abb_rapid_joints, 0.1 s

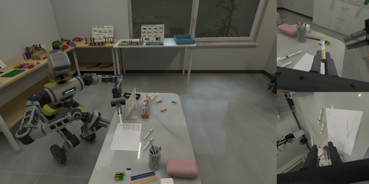R joints 77 39 -73 106 71 -49 113, 527 -16 215, 48 64 -60, -48 -39 -79, 29. L joints 63 62 -66 120 53 -29 27, 518 124 227, 70 -62 -35, -67 -74 -2, 10. Torso joints 36. Base. Camera 1214 -544 919, -53 69 -49, 80 59 -4
T_ROB_R: MoveAbsJ [76.6,39.4,-72.9,105.9,70.7,-49.0,113.1], vmax, fine, tool0;
T_ROB_R: g_MoveTo 28.7;
T_ROB_L: MoveAbsJ [63.0,62.2,-66.4,120.2,52.9,-29.0,26.6], vmax, fine, tool0;
T_ROB_L: g_MoveTo 10.4;
Set_torso [36.2];
Set_base [0.0,0.0,0.0];

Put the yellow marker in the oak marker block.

T_ROB_R: MoveAbsJ [76.6,39.3,-72.9,105.8,70.7,-49.0,113.1], vmax, fine, tool0;
T_ROB_L: MoveAbsJ [74.6,69.7,-70.5,117.1,81.0,-36.5,0.7], vmax, fine, tool0;
T_ROB_L: g_MoveTo 0.4;
